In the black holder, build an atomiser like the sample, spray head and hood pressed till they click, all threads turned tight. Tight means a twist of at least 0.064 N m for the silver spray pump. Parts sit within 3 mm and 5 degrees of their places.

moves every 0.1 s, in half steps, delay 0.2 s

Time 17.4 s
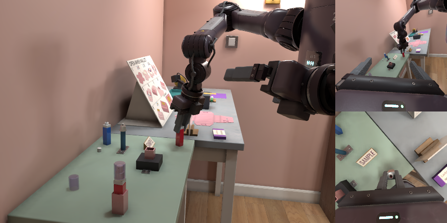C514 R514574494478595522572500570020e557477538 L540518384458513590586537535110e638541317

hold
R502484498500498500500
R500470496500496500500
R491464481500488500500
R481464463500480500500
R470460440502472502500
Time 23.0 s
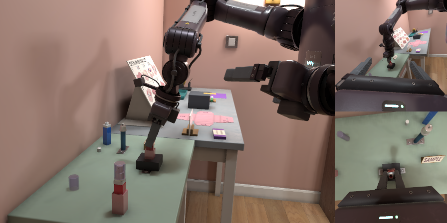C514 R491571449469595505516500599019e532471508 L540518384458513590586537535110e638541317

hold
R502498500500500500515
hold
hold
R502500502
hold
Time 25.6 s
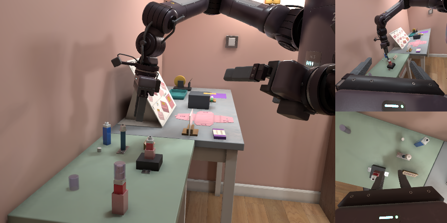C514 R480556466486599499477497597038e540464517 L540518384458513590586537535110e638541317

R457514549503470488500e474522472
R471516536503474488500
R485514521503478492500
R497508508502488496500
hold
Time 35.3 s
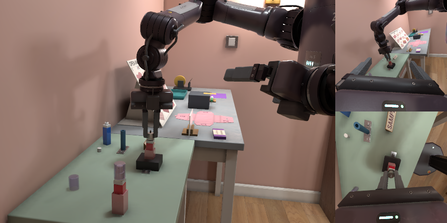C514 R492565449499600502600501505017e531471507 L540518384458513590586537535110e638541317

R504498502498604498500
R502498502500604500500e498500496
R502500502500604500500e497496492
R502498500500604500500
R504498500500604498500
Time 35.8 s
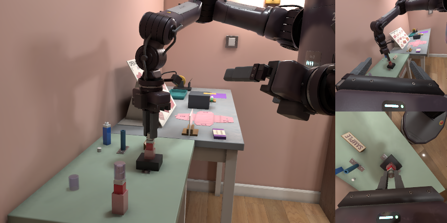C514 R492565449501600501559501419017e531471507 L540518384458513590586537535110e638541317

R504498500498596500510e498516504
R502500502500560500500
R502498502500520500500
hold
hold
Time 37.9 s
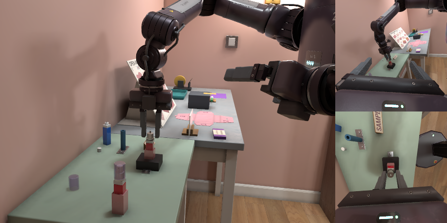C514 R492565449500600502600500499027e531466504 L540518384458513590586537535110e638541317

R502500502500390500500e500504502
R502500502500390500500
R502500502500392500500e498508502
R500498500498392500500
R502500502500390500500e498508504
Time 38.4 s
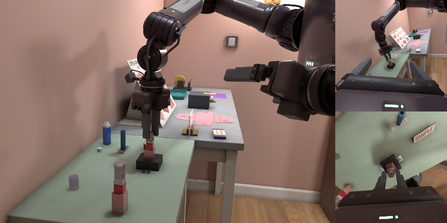C514 R492565449499600501551500586027e532464504 L540518384458513590586537535110e638542317

R502498502500390500500
R502498502500390500500e500500500
R502498500498390500500
R502500500500390500500e498504500
R502498502500392500500
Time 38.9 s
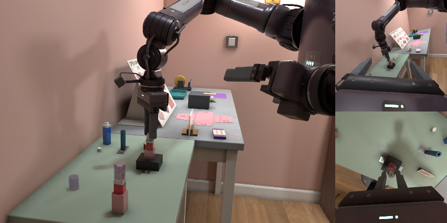C514 R492565449499600499452500588027e532465505 L540518384458513590586537535110e638541317

R502498502500392500500e500498498
R500498500500390500500e498504498
R502500502500390500500
R502500502500390500500e498504498
R502498502500390500500
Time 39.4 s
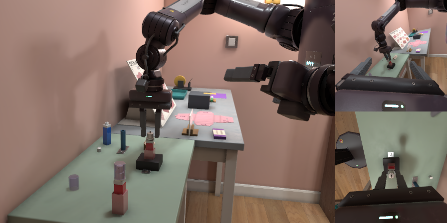C514 R492565449501600499400501503027e532465505 L540518384458513590586537535110e638541317

R502498502500392500500
R502498500500398500500
R502500500500436500500
R502498502500478500500
hold
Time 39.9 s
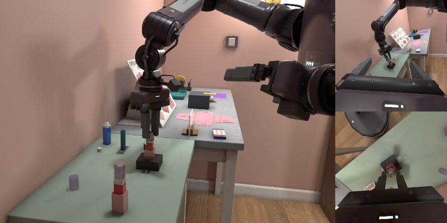C514 R492565449501600500441501419027e532462503 L540518384458513590586537535110e638541317

R502498502500500500473
hold
hold
hold
hold
hold
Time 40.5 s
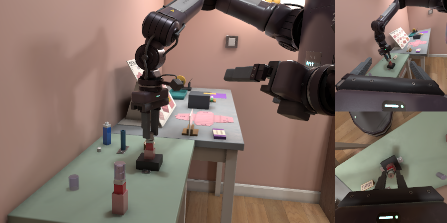C514 R492565449502600500445501417024e532461502 L540518384458513590586537535110e638541317

hold
hold
R502500502500546500500
R502500502500594500500
R502500502498610500500
R502500502500608500500
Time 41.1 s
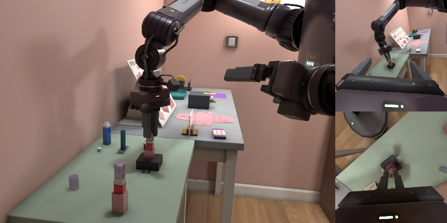C514 R492565449501600500426501432017e532462503 L540518384458513590586537535110e638541317

R502500502500608500500e496518506
R504500502500610500500
R504500502500610500500
R504500502500610500500
R504500502500610498500
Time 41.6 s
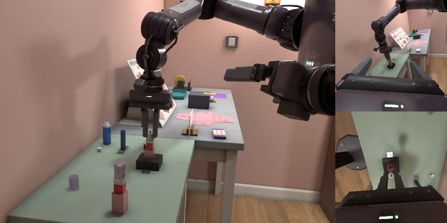C514 R492565449499600499404500529017e532469507 L540518384458513590586537535110e638541317

R504500502500608498500e496510498
R502500502500610500500e498496494
R504500502500610500500
R504500500500610500500e497496492
R502500500500610500500
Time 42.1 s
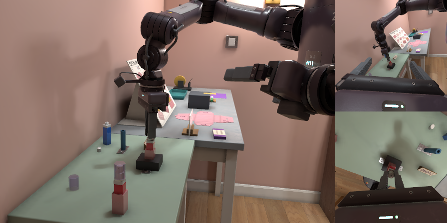C514 R492565449498600500477500597017e531472508 L540518384458513590586537535110e638541317

R502500500500608500500e497496492
R502500502498608500500e497494490
R504500502498608500500e498500494
R504500500500610500500e498498494
R502500500500610498500
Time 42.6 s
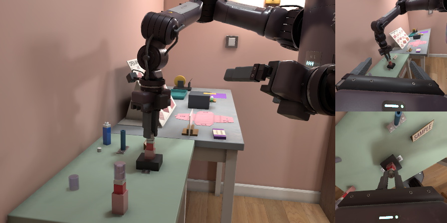C514 R492565449498600501572501569017e531471507 L540518384458513590586537535110e638541317

R502500500500610498500e495498488
R502500502498610500500
R504500500500610500500e498504498
R502500502500610500500e497496492
R502500500500610500500
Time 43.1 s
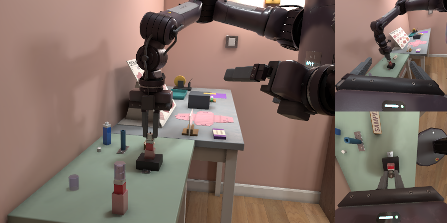C514 R492565449500600501596501473017e531472507 L540518384458513590586537535110e638541317

R502500500498610500500e500500500
R502500502498608500500
R502500500498608500500e498510502
R502500500498602500510
R502500502500564498500
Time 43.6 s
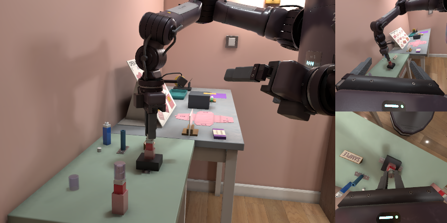C514 R492565449501600501525501403017e531472506 L540518384458513590586537535110e638541317

R502498502500522498500
R502498500
hold
hold
hold
hold
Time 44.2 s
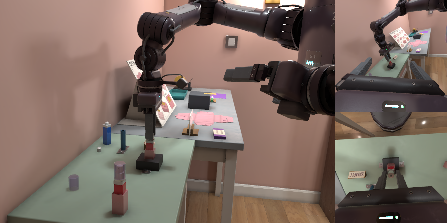C514 R492565449502600500487501401027e530474507 L540518384458513590586537535110e638541317

R502500502500454500500
R502500502500408500500e502482494
R502498500498392500500
R502498500500392500500
R502498502500392502500e501476488
R502498502500390500500
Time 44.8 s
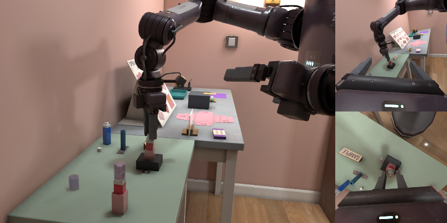C514 R492565449501600501550500413027e531471506 L540518384458513590586537535110e638541317

R502498502500390500500
R502500502500390500500e503478488
R502500502500390500500e501488492
R502498500500390500500
R502498502500392500500e500502502
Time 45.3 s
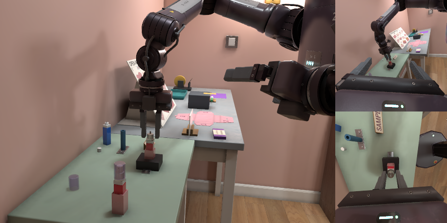C514 R492566449500600502600500499027e531465504 L540518384458513590586537535110e638541317

R502498502500392500500
R502500502500390500500e500504504
R500498500498390500500e498508504
R502500502500390500500
R502498502500390500500e500502502
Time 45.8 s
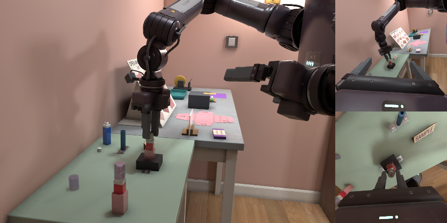C514 R492565449499600501551500586027e532464504 L540518384458513590586537535110e638541317

R502498500500390500500
R502500502500392500500e498506502
R502498502500392500500
R502500502500390500500e500502502
R502498500498390500500
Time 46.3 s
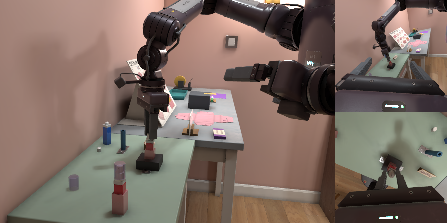C514 R492565449499600500452500588027e532465505 L540518384458513590586537535110e638541317

R502500502500390500500e498506500
R500498502500390500500
R502500502500392500500e498502496
R502498500500392500500
R502498502500390500500
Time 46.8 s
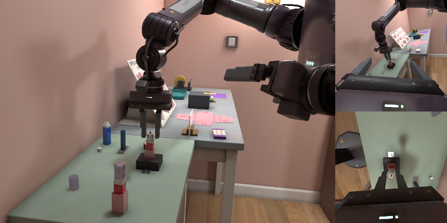C514 R492565449500600499400500503027e532465505 L540518384458513590586537535110e638541317

R500498502500390500500
R502500500500398500500
R502498500500436500500
R502498502
hold
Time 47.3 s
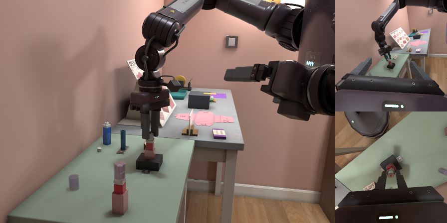C514 R492566449501600500441501419027e532461502 L540518384458513590586537535110e638541317

R502500502500500500486
hold
hold
hold
R502498502
hold
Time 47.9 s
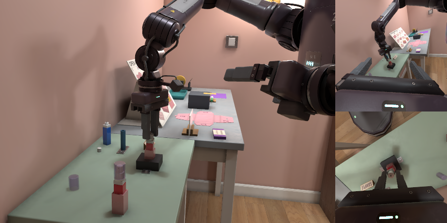C514 R492566449501600500445501417024e533460501 L540518384458513590586537535110e638541317

R502498502498508500500
R502498500498544500493
R502498502500584500504
R502498502500600500500
R502500502500604500500
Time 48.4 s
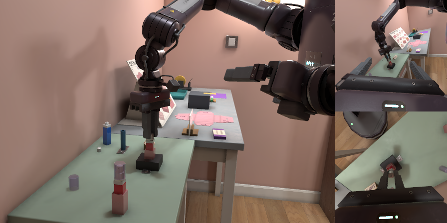C514 R492565449501600499427500432017e533461503 L540518384458513590586537535110e638541317

R502500502500604500500
R502500502500604500500
R504498502500604500500
R504498500500604500500
R504498500500604500500e496516502
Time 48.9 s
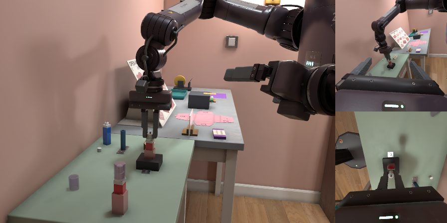C514 R492566449500600499403500523017e532468507 L540518384458513590586537535110e638541317

R502500502500604500500
R502500502498604500500e498504498
R504500502498604500500e497498492
R504498500500604500500
R502498500500598500500e497498492
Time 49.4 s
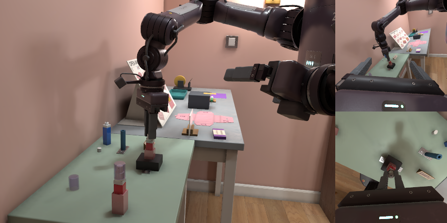C514 R492566449498600499466500594017e531472508 L540518384458513590586537535110e638541317

R502498500498562500500
R502498500500522500500
hold
hold
R502498500500492500500
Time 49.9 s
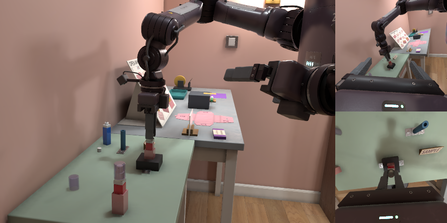C514 R492566449499600500522500598017e531472508 L540518384458513590586537535110e638542317

R502498500500484500515
R502498502500488500500
hold
hold
hold
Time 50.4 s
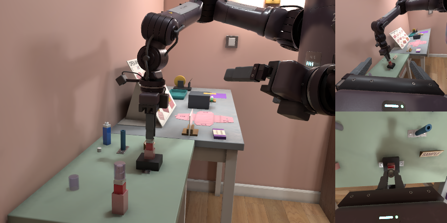C514 R492566449499600500514500599017e531471507 L540518384458513590586537535110e638542317

hold
hold
hold
hold
hold
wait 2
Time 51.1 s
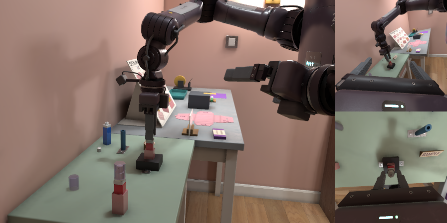C514 R492565449499600500514500599032e531471507 L540518384458513590586537535110e638542317

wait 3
R502480500
R500460502e506478500
R492460507502508506500e506476498
R481474513507518512497e501482492
R462492523509524515500e499480482
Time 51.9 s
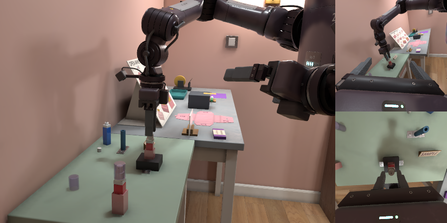C514 R492561449499600500514500599032e532469508 L540518384458513590586537535110e638541317

R442508532509528517500e494484474
R432522537511530519500e486506473
R432530537512532521500e482518473
R437536539512532521500e480530473
R437536539512530521500e480536471
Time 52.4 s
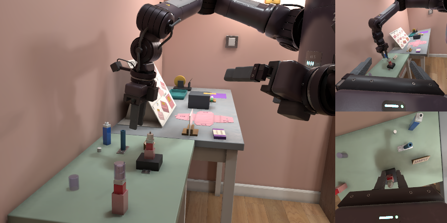C514 R479561456486598510537496593029e531466503 L540518384458513590586537535110e638541317

R439538538512530521500
R441540538511530519500
R444542536511530519500
R448542534512530521500
R462534529509526517500
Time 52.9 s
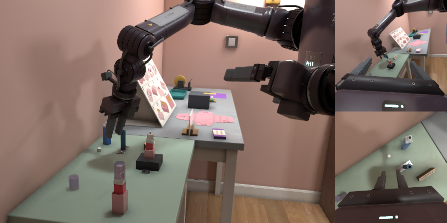C514 R461571466473592527563495577029e526474495 L540518384458513590586537535110e638542317

R479524520507520514500
R493512511505510508500
R500502504
hold
hold
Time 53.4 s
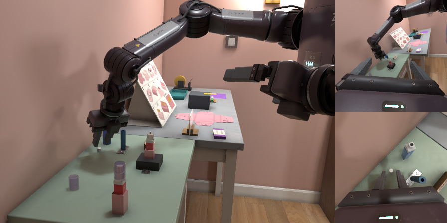C514 R452580472468586540578500562029e523483486 L540518384458513590586537535110e638542317

R502500502
hold
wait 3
R497512508
R491524513e498532498
R493526513
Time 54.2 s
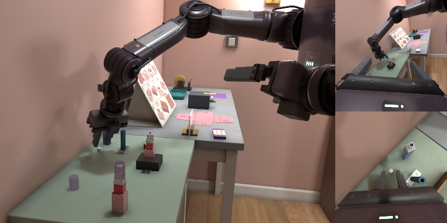C514 R452580472468586540578500562029e523483486 L540518384458513590586537535110e638542317

R495518512
R497508508500500502500
hold
hold
R504498500500500500471
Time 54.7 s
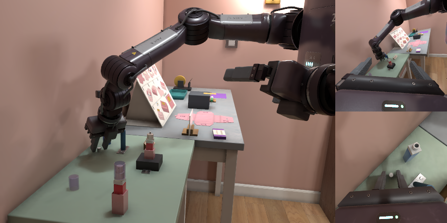C514 R450585475468586541578500562029e523488486 L540518384458513590586537535110e638542317

hold
R502498502
hold
hold
hold
hold
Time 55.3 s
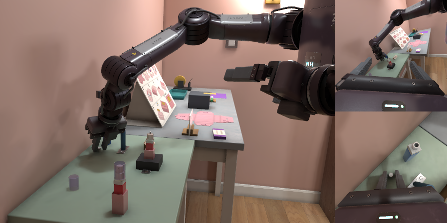C514 R450585475468586541578500562015e523488486 L540518384458513590586537535110e638542317

hold
R504484500
R508466497500496500500
R521456488500484500500
R535454479500472500500
R548452472500466500500
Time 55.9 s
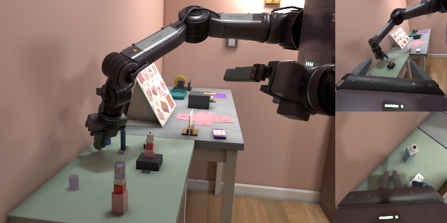C514 R450582475468586540578500563012e523486488 L540518384458513590586537535110e638542317

R554450468500464500500
R558452466500462500500
R558454466500462498500
R560456466500462498500
R562458464500462500500
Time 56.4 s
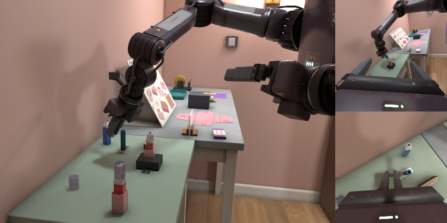C514 R463569467456585528554500584012e528474502 L541518384458513590586537535110e638542317

R562460464500462500500e524472532
R562460464500462500500e524474528
R563464461500462498500e524480528
R562470464500464498500e522486526
R550482470498472500500e515494519
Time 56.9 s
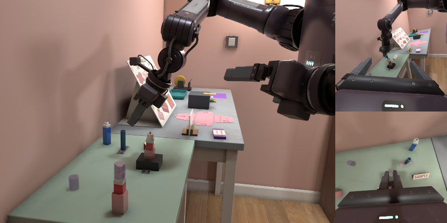C514 R479557457449585511520499598012e536465512 L540518384458513590586537535110e638541317

R537498479498480500500e509500513
R519516491500488500500
R506524498
R502518502
hold
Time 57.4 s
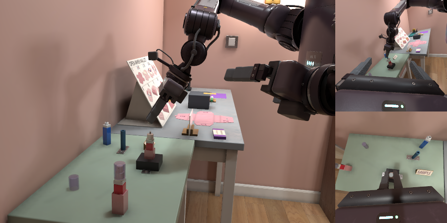C514 R491554449448585498496500600012e539464517 L541518384458513590586537535110e638541317

hold
R502498500
hold
hold
hold
